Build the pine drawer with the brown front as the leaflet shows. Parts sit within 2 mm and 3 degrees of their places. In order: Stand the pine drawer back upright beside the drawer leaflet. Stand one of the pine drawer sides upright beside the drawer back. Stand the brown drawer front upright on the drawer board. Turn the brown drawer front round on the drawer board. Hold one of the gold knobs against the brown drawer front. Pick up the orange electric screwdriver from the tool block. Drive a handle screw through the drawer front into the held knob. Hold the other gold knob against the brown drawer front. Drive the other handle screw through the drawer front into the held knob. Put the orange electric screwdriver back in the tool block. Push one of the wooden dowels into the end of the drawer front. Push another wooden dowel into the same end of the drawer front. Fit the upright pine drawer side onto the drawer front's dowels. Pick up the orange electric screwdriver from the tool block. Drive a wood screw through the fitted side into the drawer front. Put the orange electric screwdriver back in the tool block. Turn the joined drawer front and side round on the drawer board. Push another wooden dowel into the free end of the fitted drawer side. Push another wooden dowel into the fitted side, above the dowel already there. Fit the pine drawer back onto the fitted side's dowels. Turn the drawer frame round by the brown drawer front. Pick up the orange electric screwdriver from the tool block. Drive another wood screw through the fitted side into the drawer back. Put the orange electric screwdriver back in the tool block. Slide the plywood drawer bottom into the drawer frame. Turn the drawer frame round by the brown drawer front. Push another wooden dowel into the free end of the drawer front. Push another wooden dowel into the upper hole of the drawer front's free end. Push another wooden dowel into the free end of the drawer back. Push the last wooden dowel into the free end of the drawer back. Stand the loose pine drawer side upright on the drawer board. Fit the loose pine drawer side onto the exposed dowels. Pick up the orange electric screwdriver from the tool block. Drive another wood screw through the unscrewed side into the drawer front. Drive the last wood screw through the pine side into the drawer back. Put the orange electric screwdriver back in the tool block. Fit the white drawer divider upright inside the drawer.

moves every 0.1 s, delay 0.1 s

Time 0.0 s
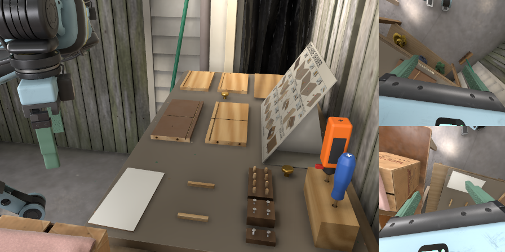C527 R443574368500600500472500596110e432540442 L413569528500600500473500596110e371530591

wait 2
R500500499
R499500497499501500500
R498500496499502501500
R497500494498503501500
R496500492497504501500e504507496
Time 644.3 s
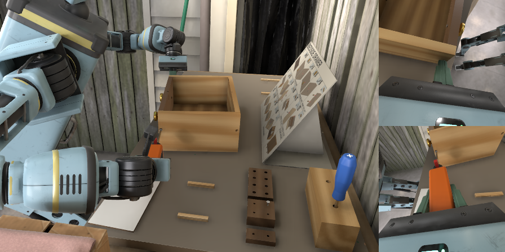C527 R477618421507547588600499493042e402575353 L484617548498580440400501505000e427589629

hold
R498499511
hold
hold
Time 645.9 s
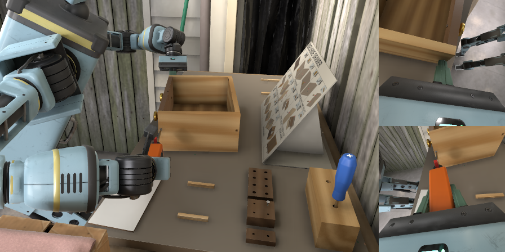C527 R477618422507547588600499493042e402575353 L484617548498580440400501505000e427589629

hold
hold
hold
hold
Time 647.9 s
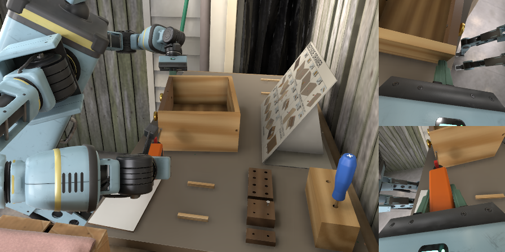C527 R477618423507547588600499493042e402575353 L484617548498580440400501505000e427589629

hold
hold
hold
hold
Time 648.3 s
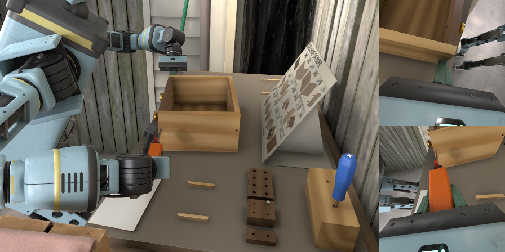C527 R477618423507547588600499493042e402575353 L484617548498580440400501505000e427589629

hold
hold
hold
hold
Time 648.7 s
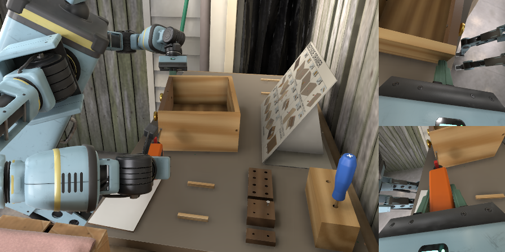C527 R477618423507547588600499493042e402575353 L484617548498580440400501505000e427589629

R498499510 L498500489497502501500
R498498512 L497500487496502501500
R498498512502498502500 L497500486
hold
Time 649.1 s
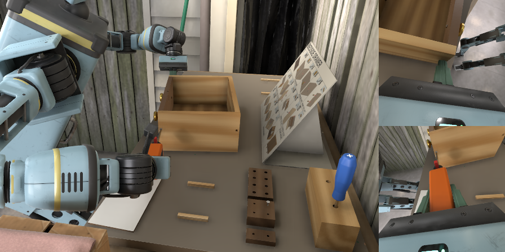C527 R477618423507547588600498493042e402575353 L484617548497580440400500506000e427589628

hold
R497499513
hold
hold
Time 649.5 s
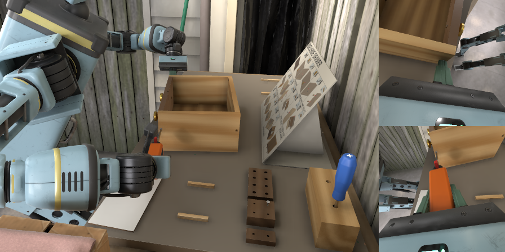C527 R477618423507547588600498493042e402575353 L484617548497580440400500506000e427589628

hold
R498500506502499503500 L499501493498501500500
R498499499501500503500e500501500 L501501500500500499500
R498495489e496502501 L507502504
R498487481e492502502 L516501507
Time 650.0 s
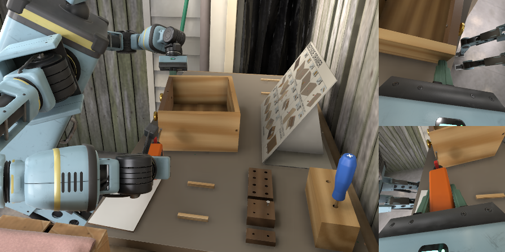C527 R477618422506547588600500493042e402575353 L484617548497580441400501506000e427589628

R501470484500499499500e493501502 L525499505
R504455492498498497500e496497500 L531499501
R509450493493495493500e509496498 L534500499
R513454489488491490500 L534501498
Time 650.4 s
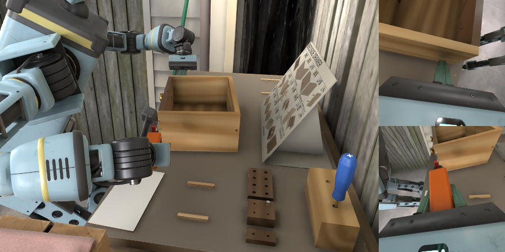C527 R477604416505549587600497496042e399574353 L496617550497580440400501506000e433589625

R518458486486490487500 L535499498
R519464485485489487500 L535500498
R520469485485489487500 L535499498
R521473486485489486500 L534499498
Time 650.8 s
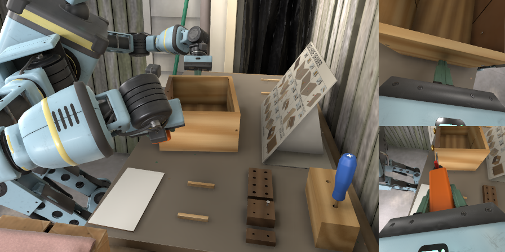C527 R485587410503566575597480514042e410571351 L511617549497580440400501506000e444589617

R522478486484488486500 L534499498
R523482486484488487500 L534500499
R525487486485488487500 L535500499
R526492486485488487500 L534500498
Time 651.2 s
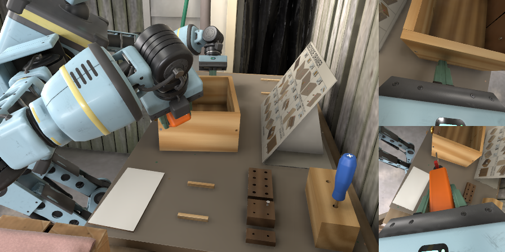C527 R494578404506581558587468537042e424567351 L526617548497580440400501506000e454587607

R528496487485488487500 L531500497
R529499488485487488500 L527499496
R530500489484487488500 L516500495
R531500489484487488500 L506500494
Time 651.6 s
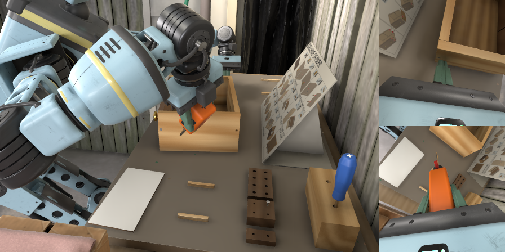C527 R506577398512591539571464561042e435563353 L538616546497580440400501506000e464582594

R531500490484487488500
R533500491484487488500
R535499492484487488500 L499500498
R536499493484487488500
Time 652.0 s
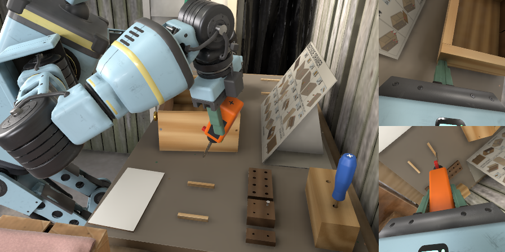C527 R520578394523595520551471581042e445561356 L539617546497580440400501506000e465581592

R537500495484487488500e517494509
R538500495484488488500e517494508
R539499495483488489500e517495509
R538501496483489490500e516496509
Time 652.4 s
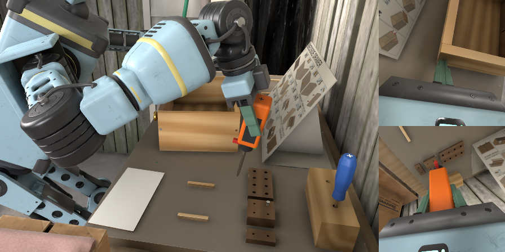C527 R536578391537593503531485594042e453559359 L538617546498580440400501506000e465581592

R529510498487491492500
R518518499493494495500
R507515500497497497500
R502505500
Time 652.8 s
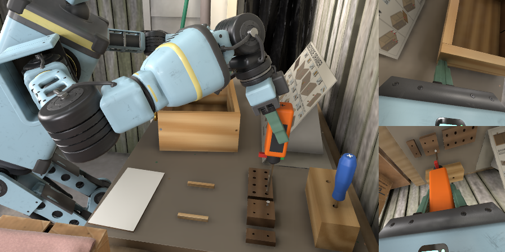C527 R547583391546589493519498598042e458559362 L538617546497580440400501506000e465582592

hold
hold
R499502499500501500500
R499504499
R499505499
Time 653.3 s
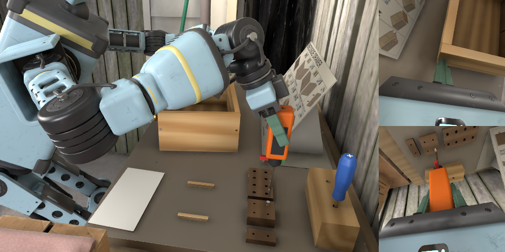C527 R548584391547588492519499598042e457559361 L538617546497580440400501506000e465582592

R499504499
R499503499
R499501500
hold
